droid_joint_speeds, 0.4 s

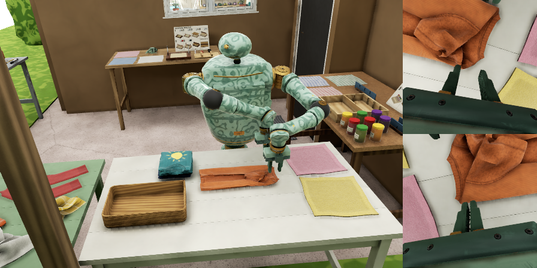R joints 105 -11 -114 97 107 -78 130, 367 104 878, 15 1 -99, 3 -100 -1, 4. L joints 82 25 -84 87 118 -112 -78, 495 107 883, -12 0 -99, -6 100 0, 36. Torso joints 304. Base. Camera 1655 -270 1736, -88 3 -48, 7 100 -5

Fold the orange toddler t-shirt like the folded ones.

[0.00, 0.00, 0.00, 0.00, 0.00, 0.00, 0.00, 0.94, 0.00, 0.00, -0.01, 0.04, -0.01, 0.01, 0.04, 0.67, 0.000, 0.013, 0.011, 0.000]
